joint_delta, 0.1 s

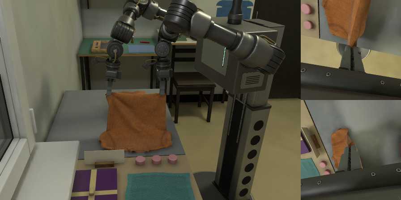R joints 114 8 -125 87 -56 17 5, 609 -106 227, 16 2 -99, -28 -96 -6, 3. L joints 116 -12 -107 111 -65 18 16, 370 -38 227, 2 8 -100, -27 -96 -9, 4. Torso joints 730. Base. Camera 864 1083 770, -33 -84 -43, -94 35 3

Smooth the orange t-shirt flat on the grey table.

R496469504474502507485497 L503516495520501499525502 T499 B500500479
